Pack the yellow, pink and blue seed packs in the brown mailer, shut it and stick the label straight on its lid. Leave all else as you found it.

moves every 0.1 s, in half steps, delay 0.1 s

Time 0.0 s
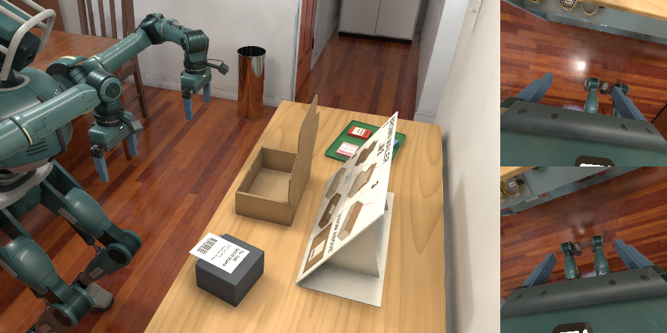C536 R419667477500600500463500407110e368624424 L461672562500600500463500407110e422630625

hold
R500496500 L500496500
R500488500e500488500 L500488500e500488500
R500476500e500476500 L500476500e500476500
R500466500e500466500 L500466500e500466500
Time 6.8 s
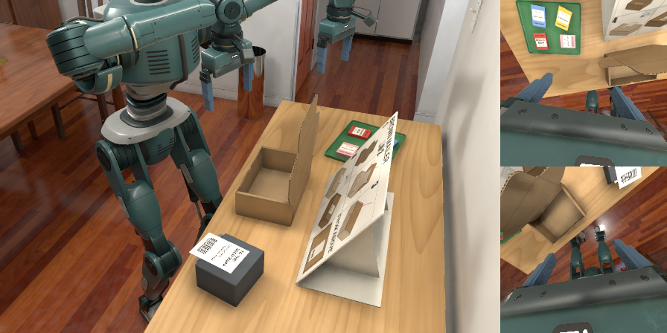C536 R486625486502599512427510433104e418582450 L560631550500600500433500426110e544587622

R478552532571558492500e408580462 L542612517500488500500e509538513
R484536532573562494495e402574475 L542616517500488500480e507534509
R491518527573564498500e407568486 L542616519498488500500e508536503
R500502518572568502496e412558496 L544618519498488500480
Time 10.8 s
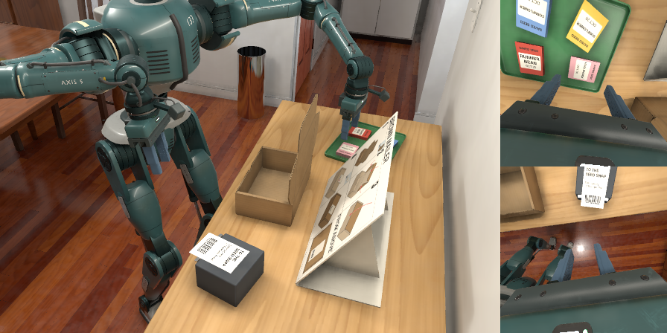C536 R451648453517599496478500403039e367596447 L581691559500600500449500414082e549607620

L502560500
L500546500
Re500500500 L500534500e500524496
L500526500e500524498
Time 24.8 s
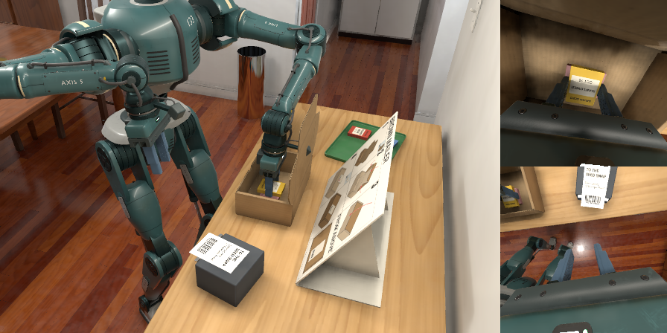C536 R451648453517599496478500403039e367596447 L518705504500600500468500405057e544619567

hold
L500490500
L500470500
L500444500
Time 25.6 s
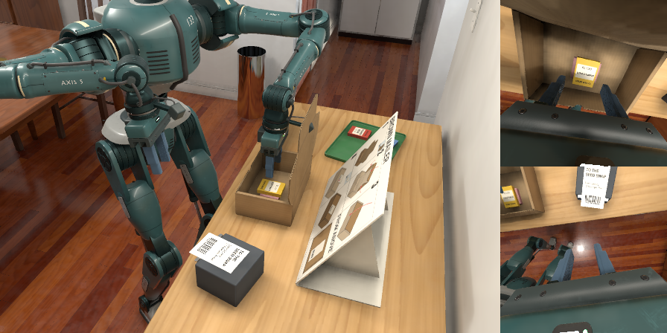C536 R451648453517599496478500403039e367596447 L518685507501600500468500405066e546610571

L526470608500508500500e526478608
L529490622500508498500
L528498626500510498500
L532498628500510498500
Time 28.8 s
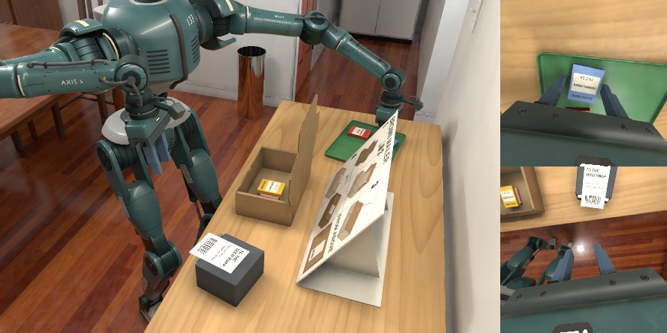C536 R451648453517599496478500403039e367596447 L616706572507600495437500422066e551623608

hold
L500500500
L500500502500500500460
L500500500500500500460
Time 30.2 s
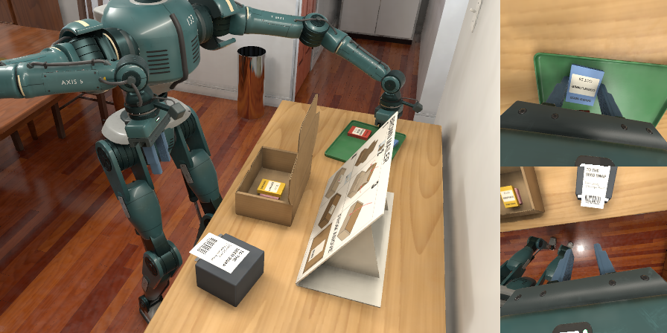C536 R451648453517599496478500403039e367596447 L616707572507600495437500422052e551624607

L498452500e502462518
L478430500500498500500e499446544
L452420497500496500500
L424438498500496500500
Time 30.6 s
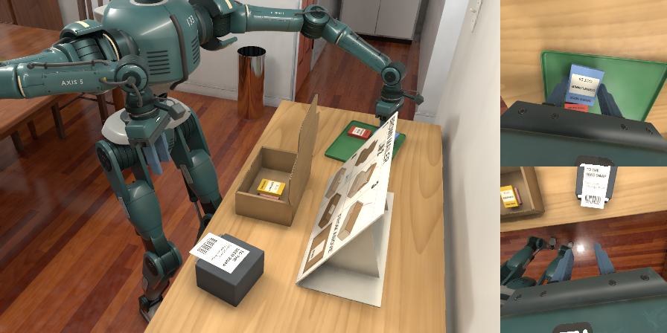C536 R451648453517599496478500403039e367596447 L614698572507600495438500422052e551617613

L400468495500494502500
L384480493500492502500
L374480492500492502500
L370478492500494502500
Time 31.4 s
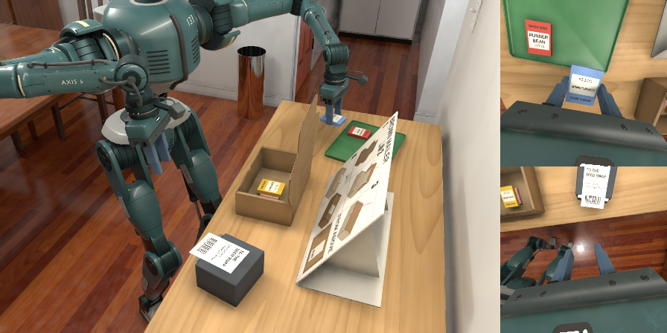C536 R451648453517599496478500403039e367596447 L565684568508600495446500416052e541610641

L379482466502490502500
L388486443500490502500e533476435
L398490422500490502500e544468392
L418494404500490502500
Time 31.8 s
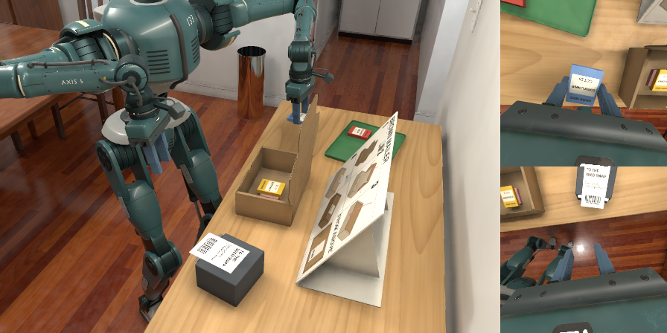C536 R451648453517599496478500403039e367596447 L539680560508600496452500412052e544608634

L438496390500488502500
L455500380500488502500
L464504373500490500500e502492353
L470504372500490500500e487494362
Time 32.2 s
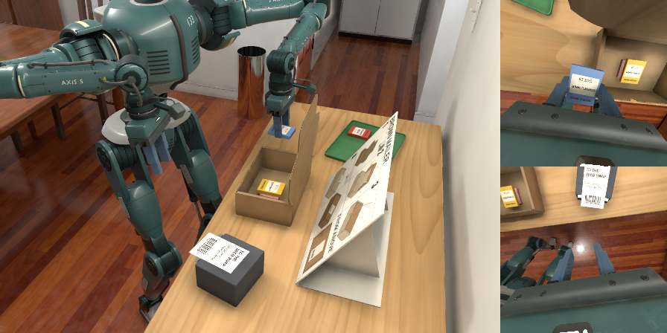C536 R451648453517599496478500403039e367596447 L525679536508600497460501408052e551603603

L472506370498490500500
L476530391498492502500
L483562420498494502500
L491578455
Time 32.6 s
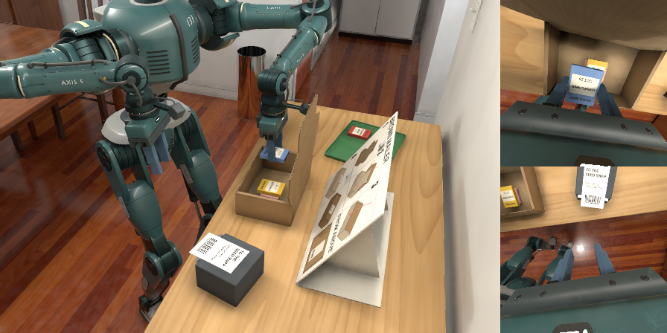C536 R451648453517599496478500403039e367596447 L519682510508600498467501406052e547605575

L496578483e491540475
L498564496
L500546500
L502526500
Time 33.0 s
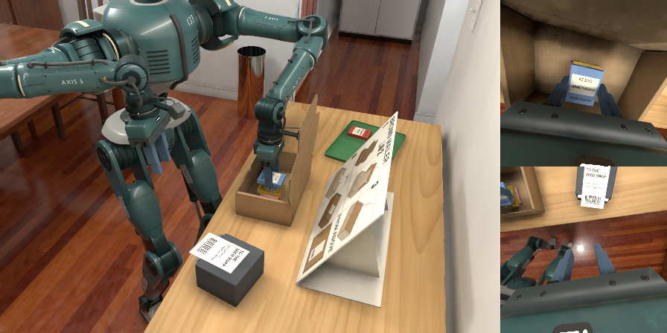C536 R451648453517599496478500403039e367596447 L518698504508600498468500405052e544614567

hold
hold
L498500500500500500514
hold
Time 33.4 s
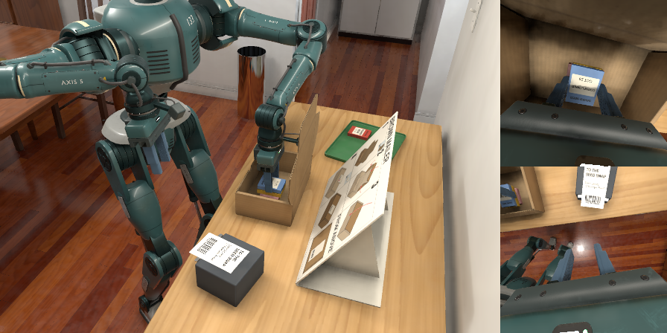C536 R451648453517599496478500403039e367596447 L518701504508600497468500405052e544616567

L500500500
hold
hold
L500488500
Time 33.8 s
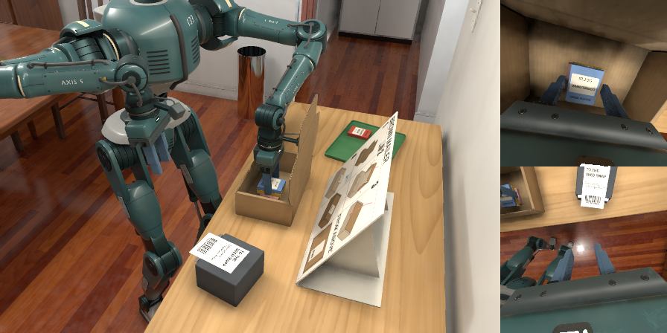C536 R451648453517599496478500403039e367596447 L518701504508600497468500405066e544616567

L500470500
L502446500
L502424500500500500492e505452513
L492416503
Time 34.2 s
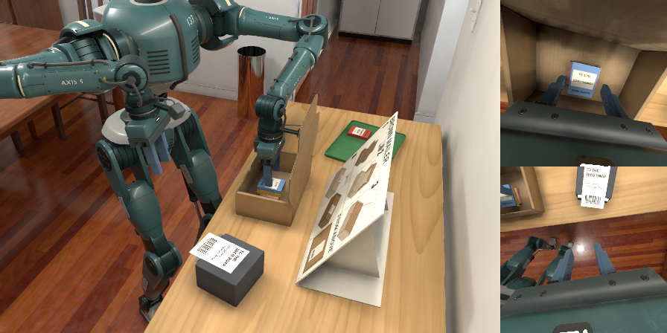C536 R451648453517599496478500403039e367596447 L518692504508600497468500405066e545613568

L477424507500500500486
L471448511
L468472513
L477490507
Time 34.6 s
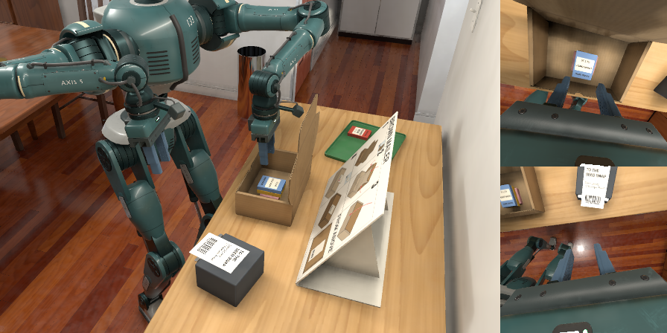C536 R451648453517599496478500403039e367596447 L513678506508600497468499405050e545604570

hold
hold
L500500500
B499497505
B497492516
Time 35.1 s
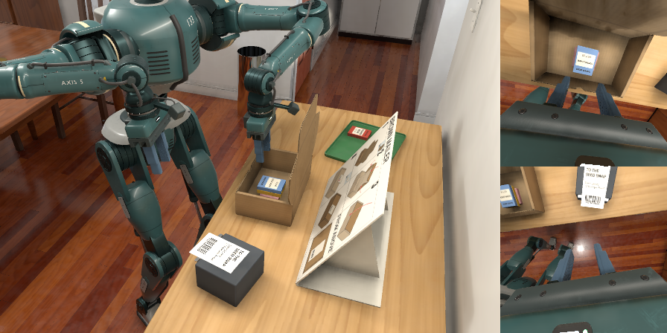C536 R451648453517599496478500403039e367596447 L511677506508600497468500405050e545603569

B495486530
B493479543
B491473554
B489469563
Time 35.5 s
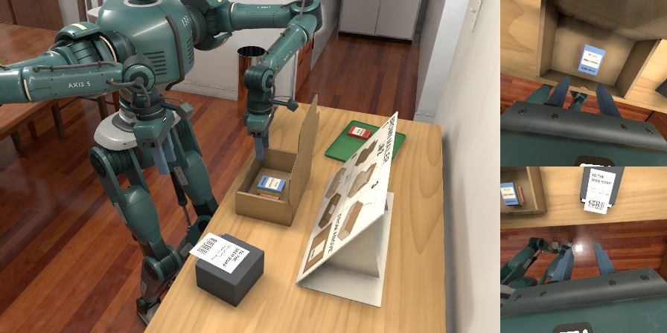C536 R455648453517599498486500401039e372596440 L510677511508600498476500403050e539603577

B489468568
B489466570
B490467568
B490468565
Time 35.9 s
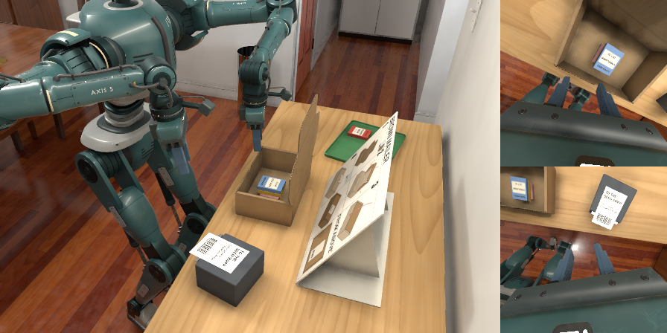C536 R465648454517599501507500400039e386596424 L507677522508600499496499400050e521603592

B491472558
B492477548
B494483537
B497490523
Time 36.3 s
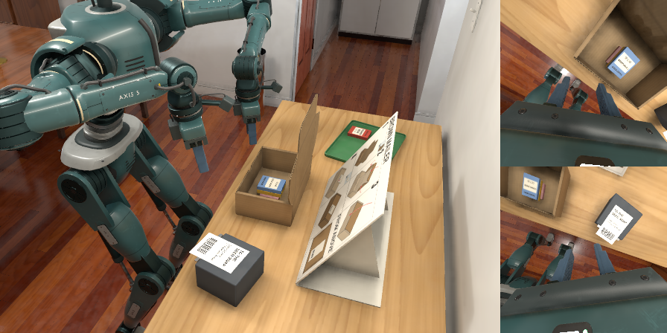C536 R473648455516599504525500403039e402596412 L502677530508600501515500401050e504603602

hold
hold
hold
hold
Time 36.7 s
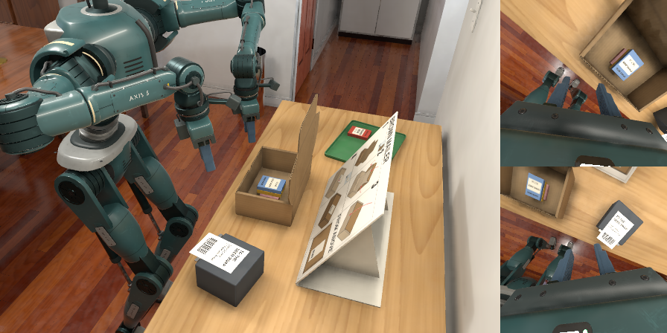C536 R476648456516599505529500404039e406596410 L502677532508600501519500402050e500603604

hold
hold
hold
R508500501500496500500 L510492501498512498500
R516500502500492498500 L524482505496526498497
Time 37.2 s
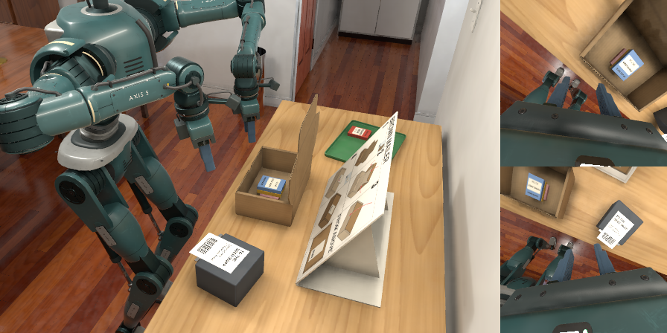C536 R476648456516599505528500404039e406596410 L502677532508600501519500402050e500603604

R526502503502486498500 L538474506494538495500
R534502504502480498500 L544468507494548495500
R542502505502476496500 L547464509495552493500
R545502507504474496500 L547464509495554493500
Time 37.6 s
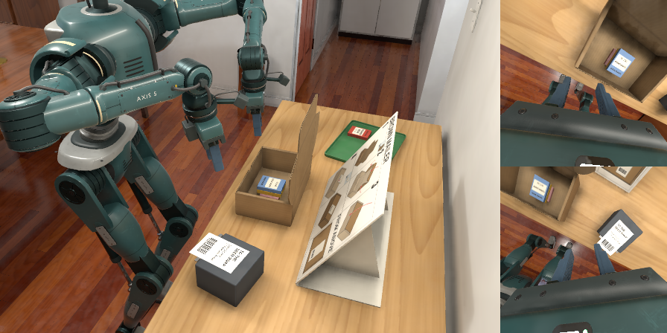C536 R481649457517598508538501408039e410596411 L509672533511599495491496401047e499602609

R545502507504474496500 L545464507494554495500e493492527
R548504505503474494500 L545464507492552495497e493494523
R548504505503472494500 L545464507493552493500e493498523
R548502505504472496500 L545464509495554493496e494498521
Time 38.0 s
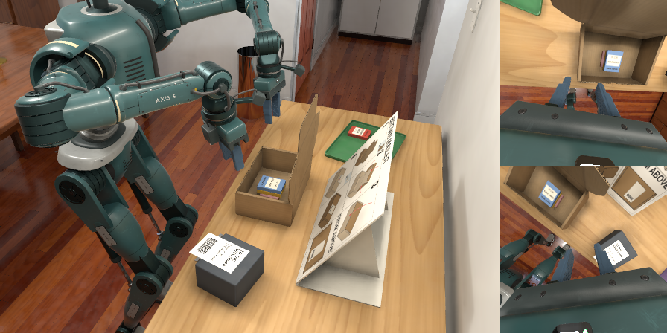C536 R491649458518597514556502417039e417595413 L519664535511598486452493413046e498601616

R548502505504472496500 L547462509495554493500
R548502505502474496500 L545464507495554493500
R548502505502474496500 L545466507493554493500
R548504505505472494500e536500516 L544466507493552493500
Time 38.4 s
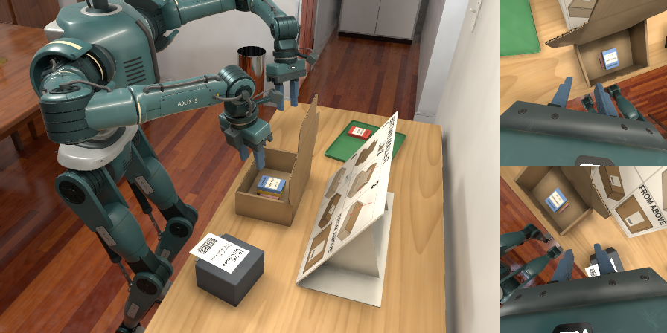C536 R502650460516596521573502431039e426595416 L529655537508597477420492440042e497601619

R546504505505472494500 L542472507495554493500
R546502505502474496500 L540478502495554493497
R545502507502474496500 L538488498495554493500
R546502505502474496500 L537498494495554493500
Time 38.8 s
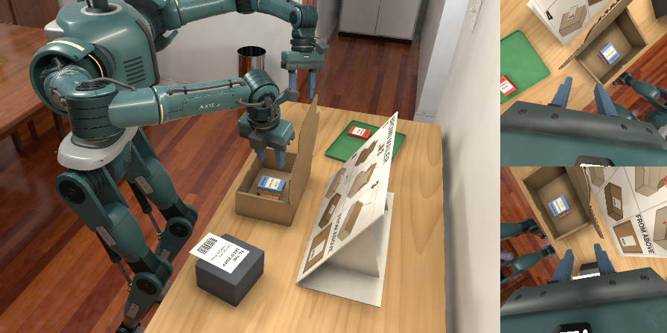C536 R513650461514595527586502448039e435596420 L539649539501596471403494477039e498603618

R540502504502476496500 L533506490495554493500
R534504504502480496500 L529510489494550495500e509510459
R524502503502486496500 L523508491494540495500e506506466
R516500502502492498500 L517506494496530496500e505508472
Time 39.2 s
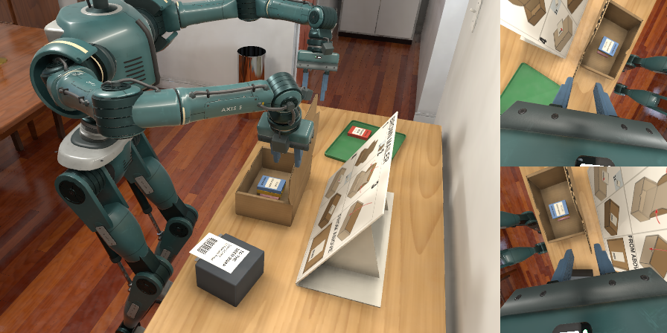C536 R522651462511594531594500465039e443598425 L546650537492594468402497518039e500606610

R508498501500496500500 L508504497e502502486
L502502498500504498500
hold
L500500500
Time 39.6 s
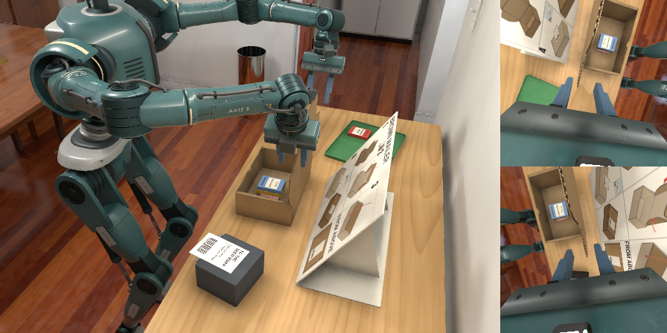C536 R524651462510594532595500469039e445599427 L548651536489594468405500531039e500607606

R500504500 L502504500
R504518504 L503518492
R507534511500500500494 L502532482500500500494
R508546515e508512505 L501546476
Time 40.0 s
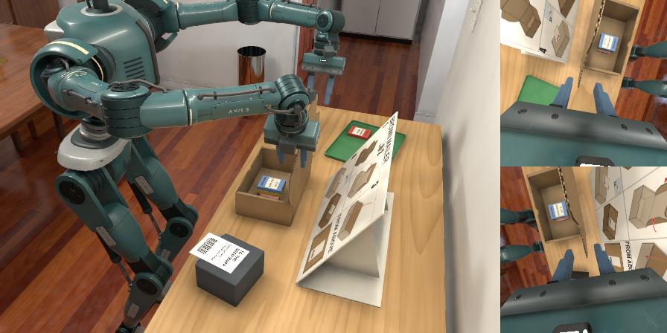C536 R524652463510594532595500469039e446600427 L548652536489594468405500531039e501607605

R506552517500500500492e509516505 L496554477500500500491
R504548517e509518505 L494552483
R504536515e508514505 L493540487
R503520508e502508502 L497520492
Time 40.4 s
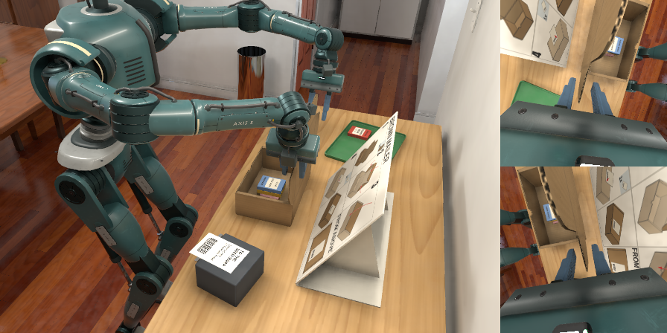C536 R526663466510594532595500469030e448603428 L548663531489594468405500531030e501613602

Re500504500
hold
R500500500500500500470 L500500502500500500470
hold
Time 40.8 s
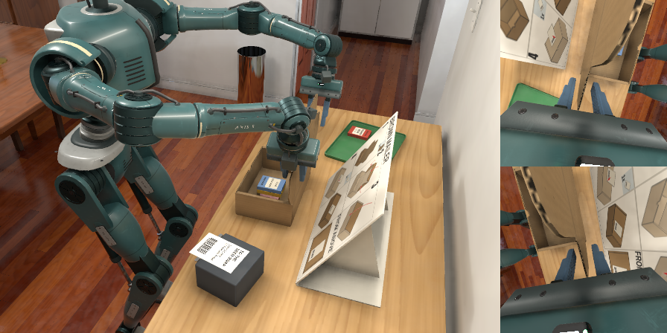C536 R526665467510594532595500469030e449605428 L548666530489594468405500531030e501614601

hold
hold
hold
hold
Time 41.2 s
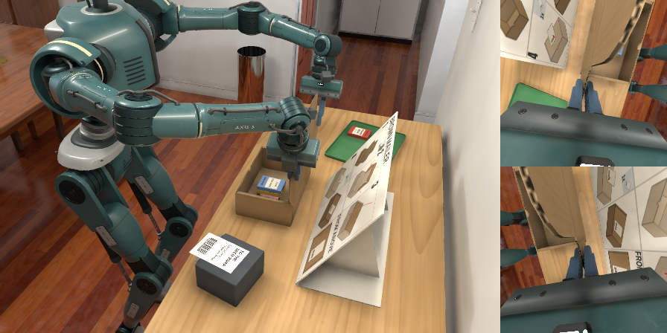C536 R526665467510594532595500469003e449605429 L548666530489594468405500531003e501614601

hold
hold
R498500500500506498500 L500500500500494500500
R498500500500514498500 L498500500500486500500
